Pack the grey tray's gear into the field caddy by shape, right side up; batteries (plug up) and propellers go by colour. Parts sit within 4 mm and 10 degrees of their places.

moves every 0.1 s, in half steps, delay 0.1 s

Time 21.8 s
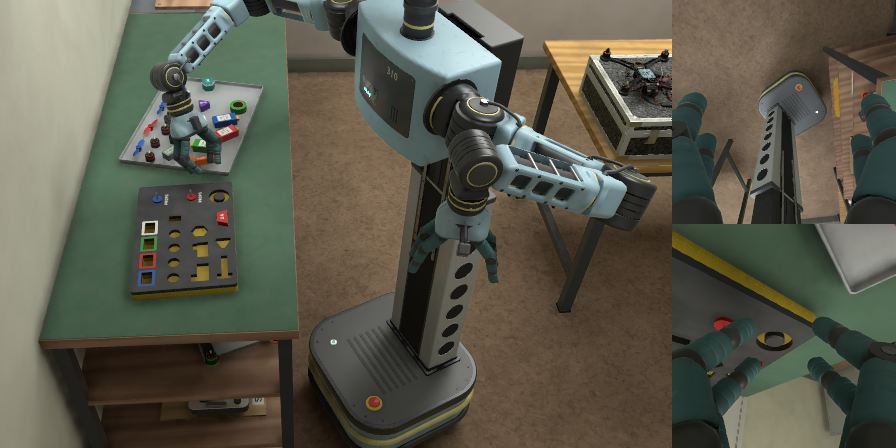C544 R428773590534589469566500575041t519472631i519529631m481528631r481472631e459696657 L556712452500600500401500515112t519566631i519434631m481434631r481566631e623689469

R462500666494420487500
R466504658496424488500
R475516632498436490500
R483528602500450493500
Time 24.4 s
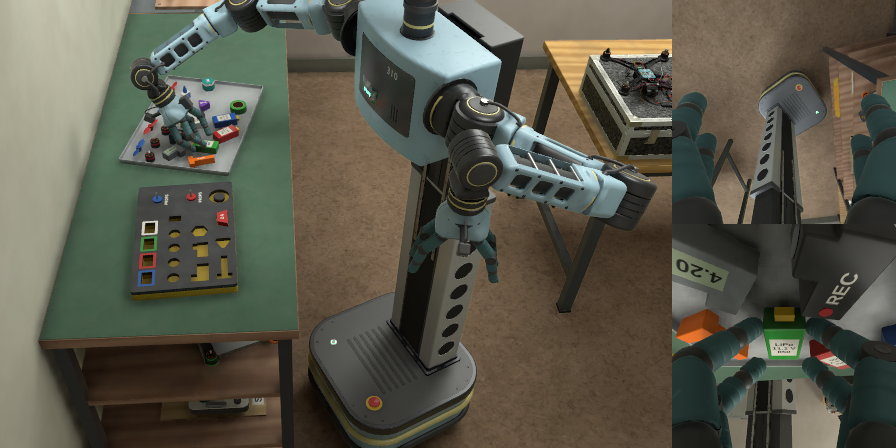C544 R420785625554584492514500599028t519479632i519523632m481521631r481479631e455703649 L556712452500600500401500515112t519566631i519434631m481434631r481566631e623689469

Rt500506497i500489496m500495497r500505497
Rt500510495i500482493m500490495r500510495
Rt500512495i500481492m500488495r500512495
R501498502i500482493m500492497r500508497
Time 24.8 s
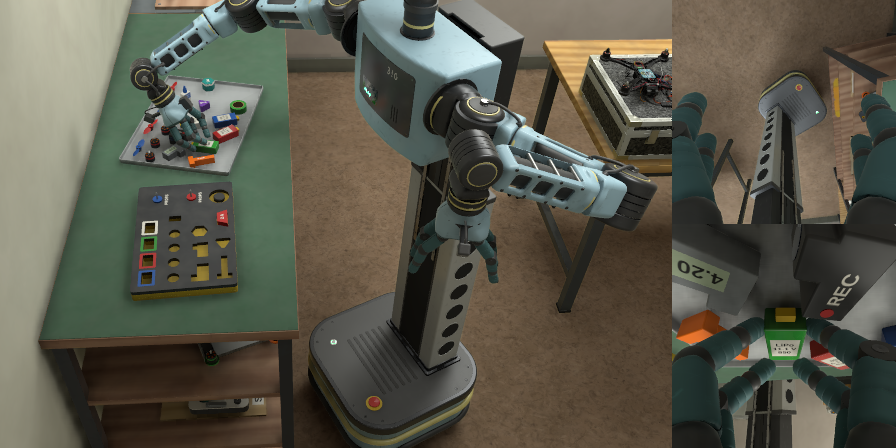C544 R420785625554584493514500599027t519480631i519523632m481513629r481487629e455703649 L556712452500600500401500515112t519566631i519434631m481434631r481566631e623689469

R502482499
R501464494501498504500i500482494
R499438471502498513500
R498422445504494527500
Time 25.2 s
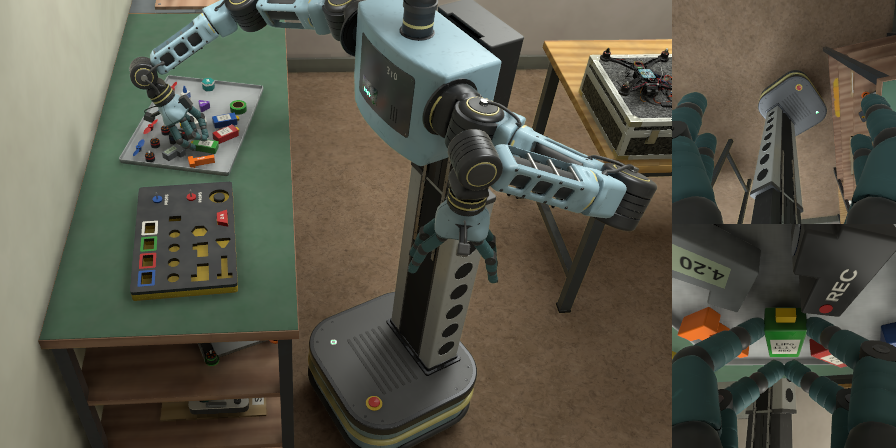C544 R420783625554584493514500599026t519480631i519523631m481507626r481493626e455702650 L555712452500600500401500515112t519566631i519434631m481434631r481566631e623689469

R495418409505492543500
R492424376507490559500e510454525
R489440352507488569500
R489456337505488577500
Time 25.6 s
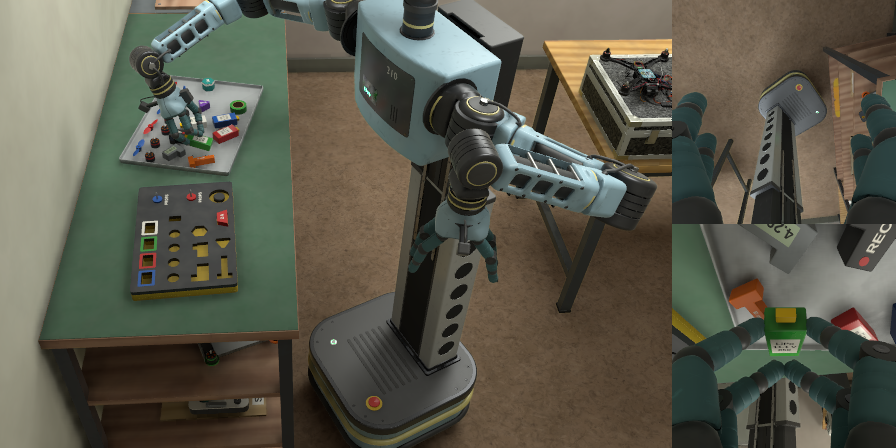C544 R418772614538593497510499599026t519480631i519523631m481507626r481493626e458695656 L556712452500600500401500515112t519566631i519434631m481434631r481566631e623689469

R488474330503486581500
R489486327501486582500
R489492327500484583500
R491496326497484583500
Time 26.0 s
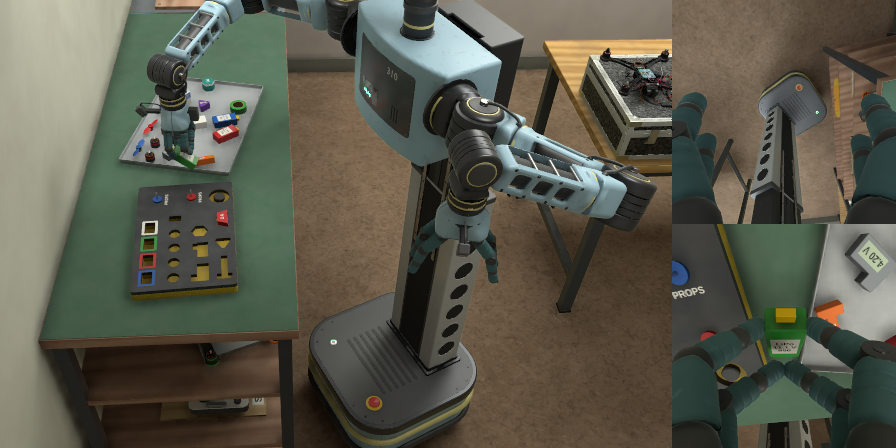C544 R415767590498600502504498600026t519480631i519523631m481507626r481493626e455692652 L556712452500600500401500515112t519566631i519434631m481434631r481566631e623689469

R489500324495484584500
R489502324495484584500
R488502325494484585500
R490504332492484583500
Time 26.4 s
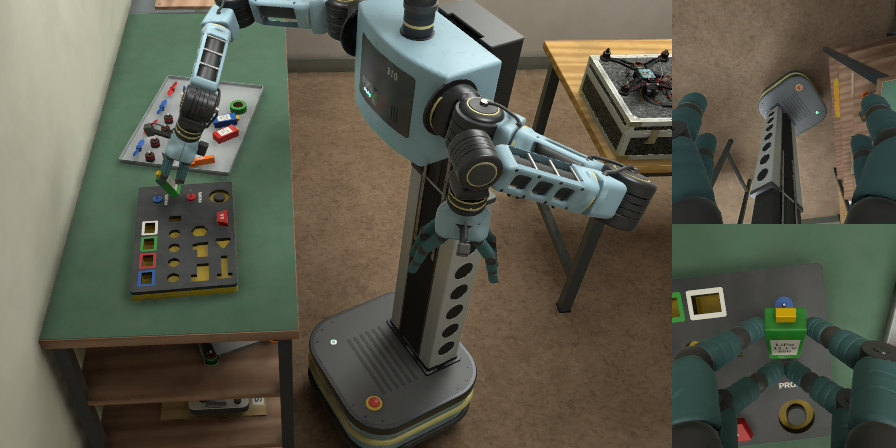C544 R412767564457590499496499600026t519480631i519523631m481507626r481493626e448695637 L556712452500600500401500515112t519566631i519434631m481434631r481566631e623689469

R490508346492486576500e492544349
R492514366493488566500e504534358
R496522403493490549500e508518382
R498528438494494533500e510508413
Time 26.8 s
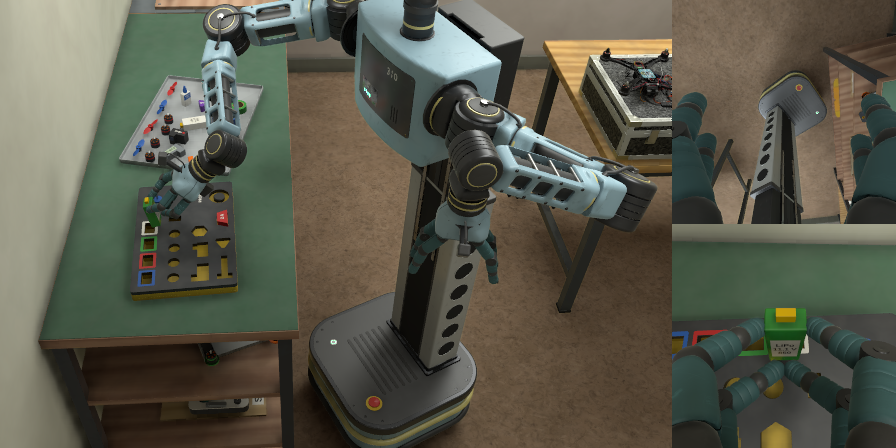C544 R410768540426566492489499599026t519480631i519523631m481507626r481493626e446701614 L556713451500600500401500515112t519566631i519434631m481434631r481566631e623689469

R498528470e507498444
R498522490499498508500e505496465
hold
hold
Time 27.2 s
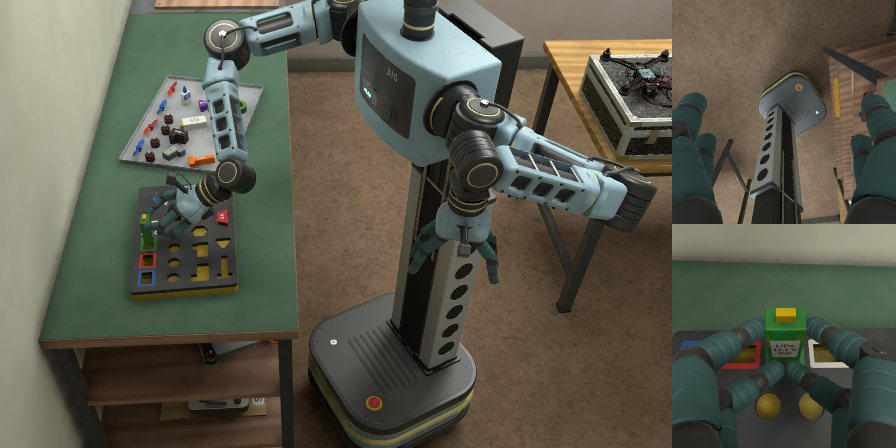C544 R410772531417555489487500599026t519480631i519523631m481507626r481493626e447702603 L556713451500600500401500515112t519566631i519434631m481434631r481566631e623689469

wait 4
Rt500510497
R501500504
hold
hold
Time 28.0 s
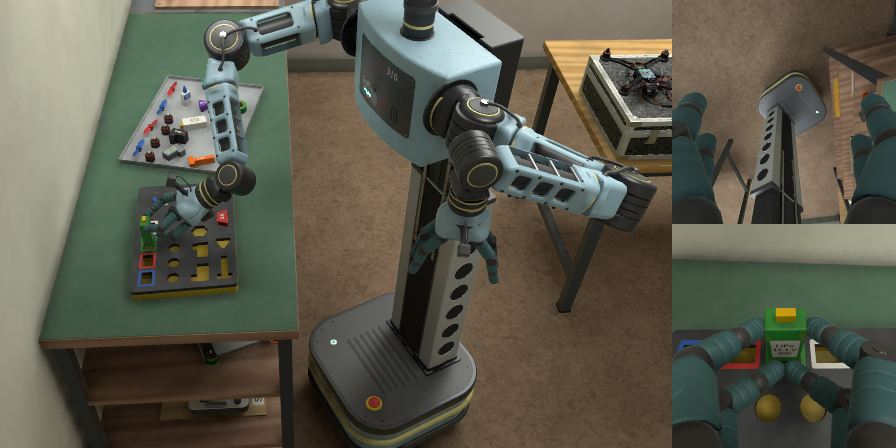C544 R409772531417555488486500599026t518480631i519523631m481507626r481493626e447701602 L556713452500600500401500515112t519566631i519434631m481434631r481566631e623689469

R500500503501500502500
R500502503503502505500
R498504501
R500508500
R501512502
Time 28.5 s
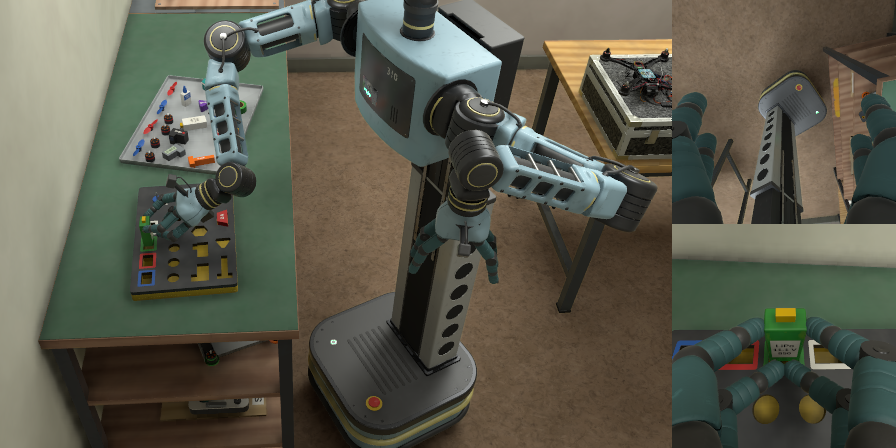C544 R409773531416554490487499599026t518480631i519523631m481507626r481493626e447702601 L556713452500600500401500515112t519566631i519434631m481434631r481566631e623689469

R501514502
R501514504
R500514503
R502514503
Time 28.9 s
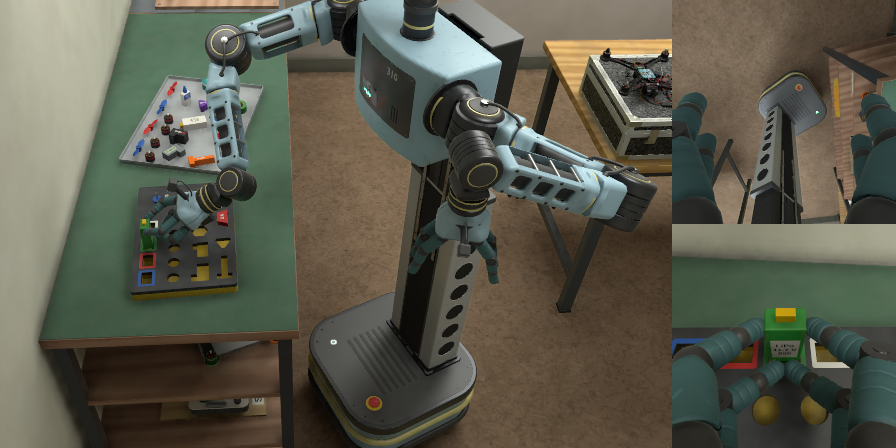C544 R409775531416553490487498599026t518480631i519523631m481507626r481493626e448703600 L556713452500600500401500515112t519566631i519434631m481434631r481566631e623689469

R501514502
R501514502
R501512502
R502510503
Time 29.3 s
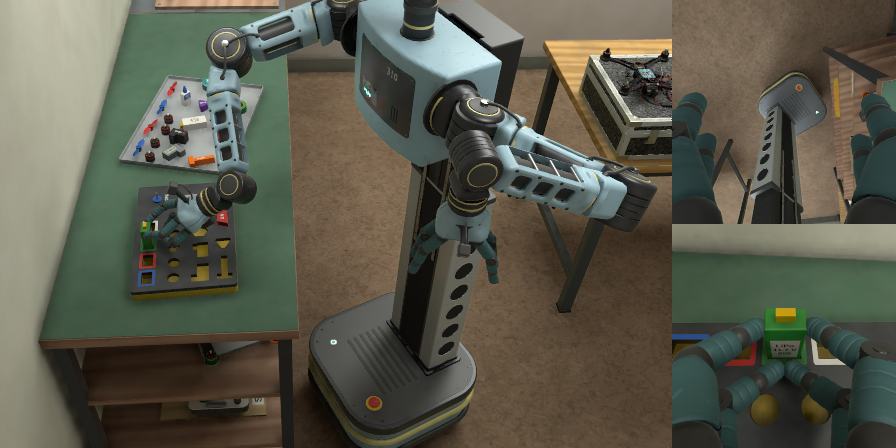C544 R409777531416553490487498599026t518480631i519523631m481507626r481493626e448705600 L556713452500600500401500515112t519566631i519434631m481434631r481566631e623689469

R502506503
hold
hold
hold
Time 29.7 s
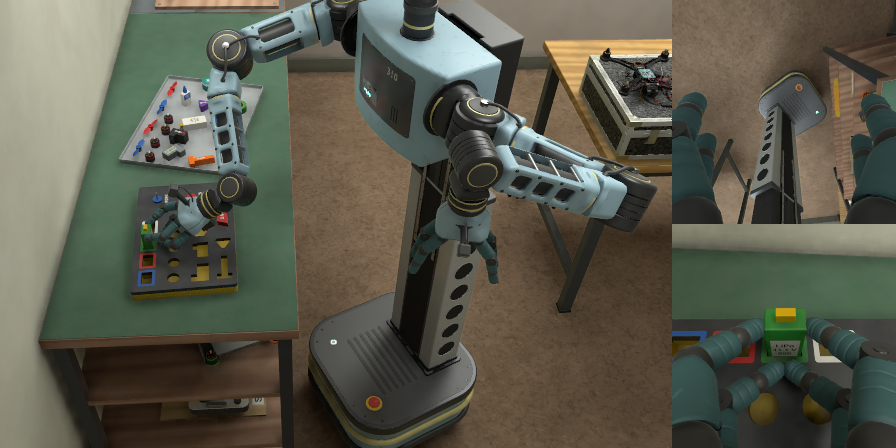C544 R409779531416553490487498599026t518480631i519523631m481507626r481493626e449706599 L556713452500600500401500515112t519566631i519434631m481434631r481566631e623689469

R500500503t500508498i500486496m500499500r500501500
R500502503t500503499i500495499
Rt500499500i500501500m500501500r500499500
R501498502t500497500i500503500m500503500r500497500
R502478503t500495500i500505500m500505500r500495500
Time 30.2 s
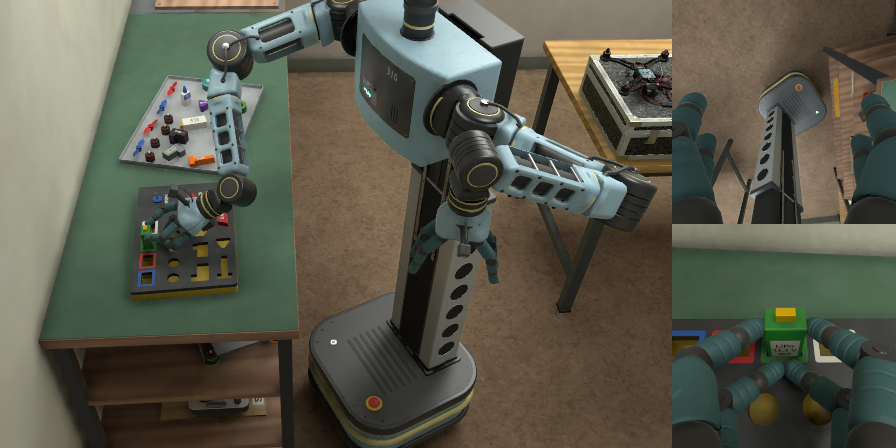C544 R409779531416553490487498599029t518479631i519524631m481507627r481493627e449706599 L556713452500600500401500515112t519566631i519434631m481434631r481566631e623689469

R502458506t500489500i500510500m500517503r500483503
R506442525500502497500t500493500i500507500m500518504r500482504
R512438552500502490500i500502500m500515503r500485503
R520452596502506482500m500509502r500491502
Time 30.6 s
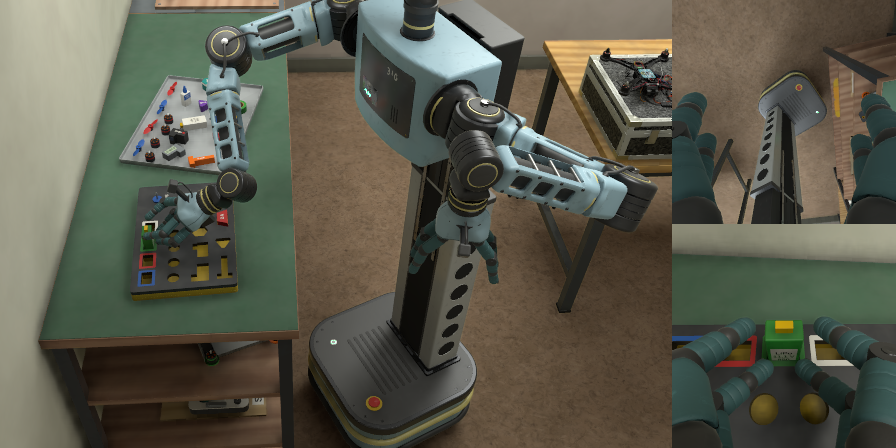C544 R409775532416553490487498599045t518470631i519531632m481520629r481480629e448703601 L556713451500600500401500515112t519566631i519434631m481434631r481566631e623689469

R530468633503508473500m500505501r500495501
R533484660503510466500
R535492673502512464500m500502500r500498500e511456663
R534498678501512463500e529460667
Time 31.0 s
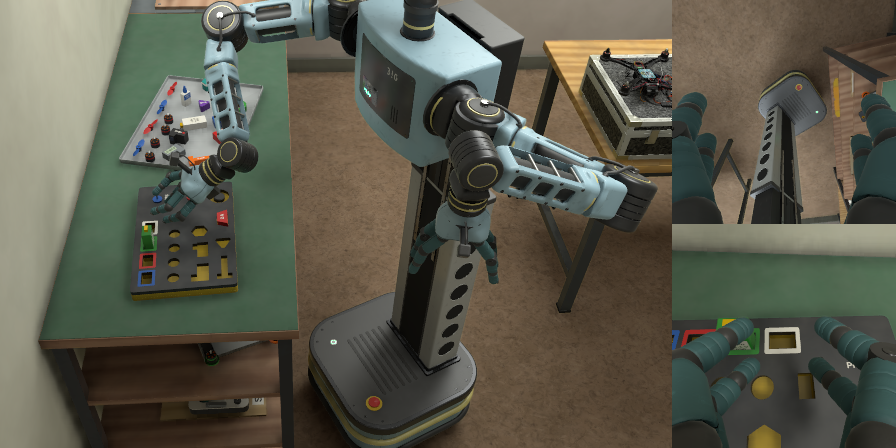C544 R412769548422562493490498599045t518470631i519531632m481529631r481471631e445696618 L556713452500600500401500515112t519566631i519434631m481434631r481566631e623689469

R534498681501512463500
R533498680500512461500
R531498681500512461500
R530500679500512461500
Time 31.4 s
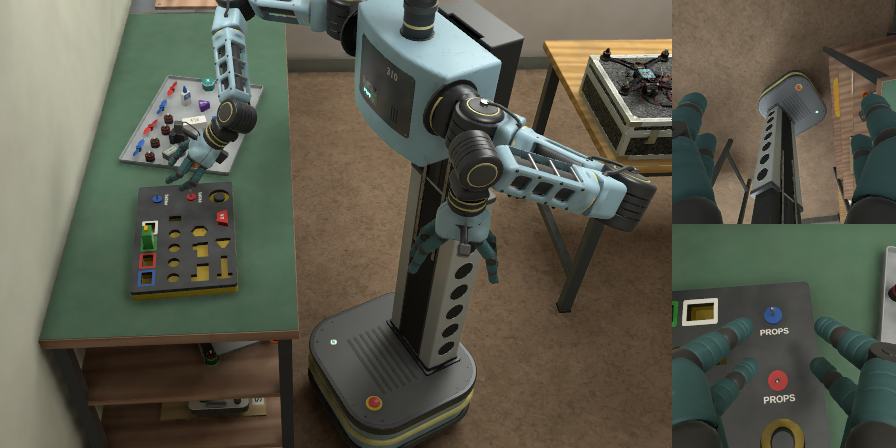C544 R417769575435576498495499600045t518470631i519531632m481530631r481470631e450691644 L556713452500600500401500515112t519566631i519434631m481434631r481566631e623689469

R528500680500512461500
R527500681500512461500
R527500681498512462500
R528498680498512462500
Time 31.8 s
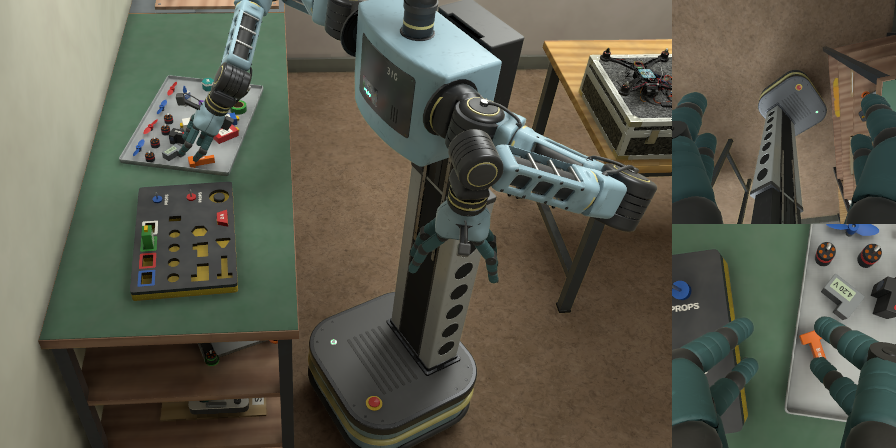C544 R421769602451587501501499600045t518470631i519531632m481530631r481470631e469691668 L556712452500600500401500515112t519566631i519434631m481434631r481566631e623689469

R530498679496512463500
R534498678496510463500
R540500679496510463500
R548502676496510463500
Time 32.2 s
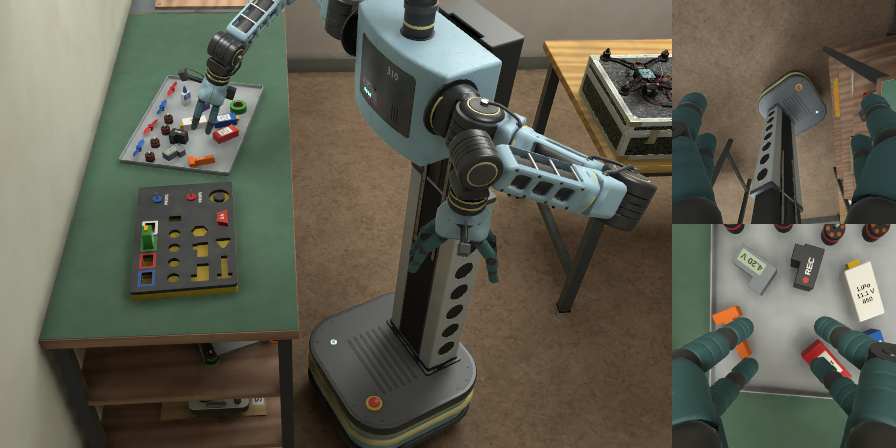C544 R425769628469595502506500600045t518470631i519531632m481530631r481470631e491693681 L556712452500600500401500515112t519566631i519434631m481434631r481566631e623689469

R557508672496512463500
R563522661496512466500e572500508
R566538647497510468500
R557554616497508475500
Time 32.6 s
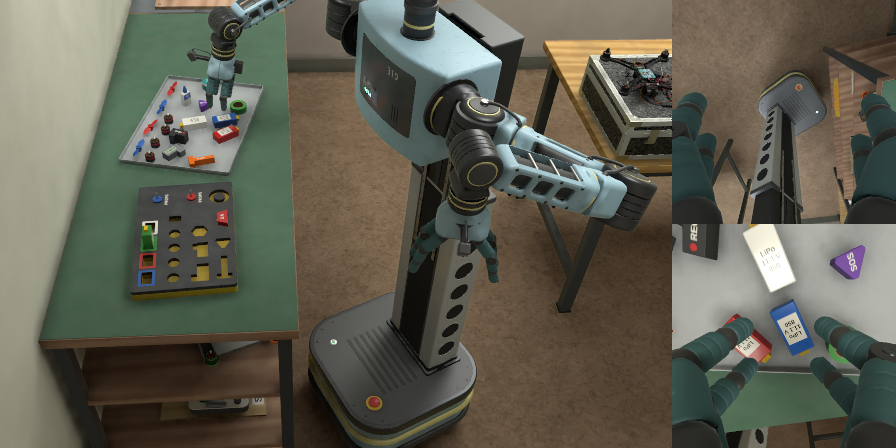C544 R433770654488599501512501599045t518470631i519531632m481530631r481470631e506692684 L556712452500600500401500515112t519566631i519434631m481434631r481566631e623689469

R544562584499506481500
R527556549
R514544524
hold
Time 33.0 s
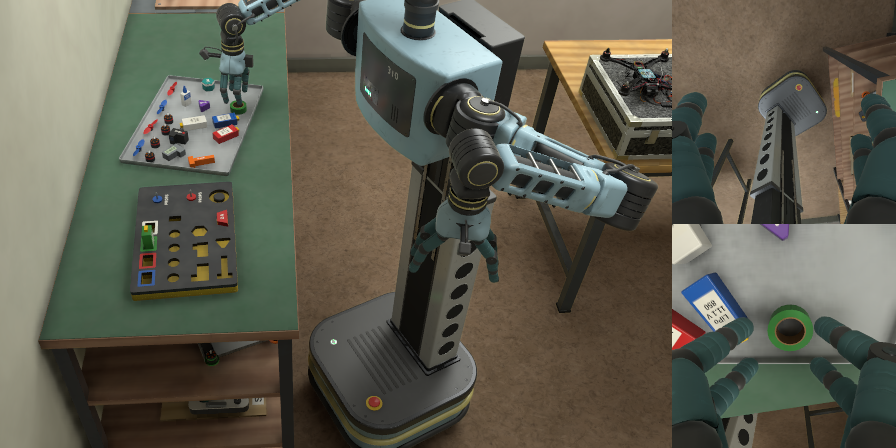C544 R440778670499600500515501599045t518470631i519531632m481530631r481470631e509693684 L556712452500600500401500515112t519566631i519434631m481434631r481566631e623689469

hold
hold
hold
hold
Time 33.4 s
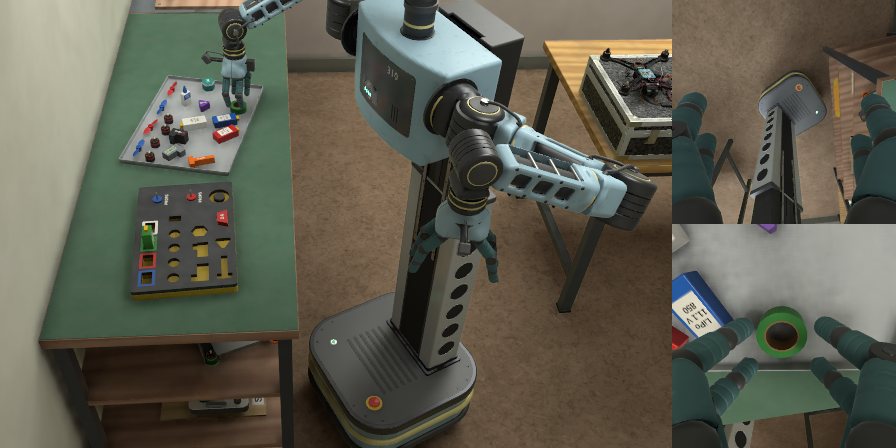C544 R441782671500600500515500599045t518470631i519531632m481530631r481470631e508693684 L556712452500600500401500515112t519566631i519434631m481434631r481566631e623689469

R500500500
hold
R500506500
R500518497
R500526497e489510498
R500528497
R500522500
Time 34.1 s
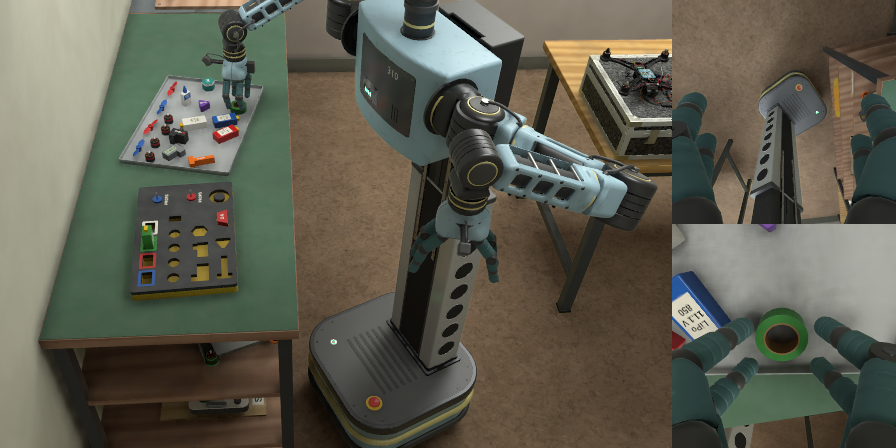C544 R441784671500600500516500599045t518470631i519531632m481530631r481470631e507693684 L556712452500600500401500515112t519566631i519434631m481434631r481566631e623689469

R500514500
hold
hold
hold
